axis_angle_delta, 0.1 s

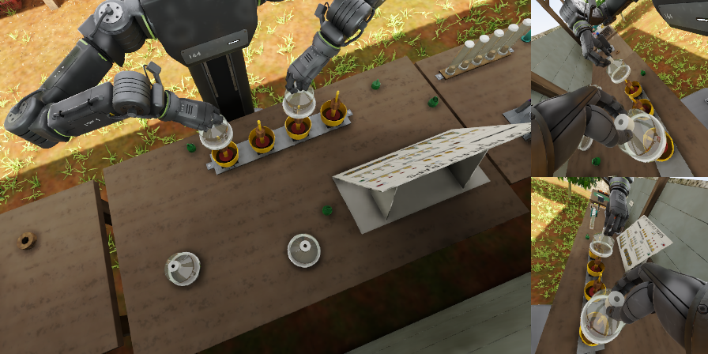R 346 -83 244, -26 15 -95, 49 87 0, 21, tips 13 21 105, 21 53 106, 6 55 106, -9 36 47, -18 35 43. L 342 164 244, -7 -1 -100, -18 98 0, 21, tips 13 -20 105, 20 -53 106, 6 -54 106, -9 -36 48, -18 -35 44. Base. Camera 796 -46 841, -38 6 -92, 35 93 -8

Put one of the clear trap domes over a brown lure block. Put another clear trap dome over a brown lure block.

right position: 0.1 0.1 -4.1; rotation: -0.37 -0.93 -0.02 0.6; gripper: 0.6; thumb: 0.0 1.0 -0.2; index: -0.2 -0.5 -0.1; middle: 0.0 -0.5 -0.2; ring: 0.0 0.0 0.0; little: 0.0 0.0 0.0
left position: 0.0 0.0 -4.2; rotation: 0.29 -0.96 -0.02 0.5; gripper: 0.6; thumb: 0.1 -0.9 -0.2; index: -0.1 0.6 -0.2; middle: 0.0 0.4 -0.1; ring: 0.0 0.0 -0.1; little: 0.0 0.0 0.0
base: 0.0 0.0 0.0
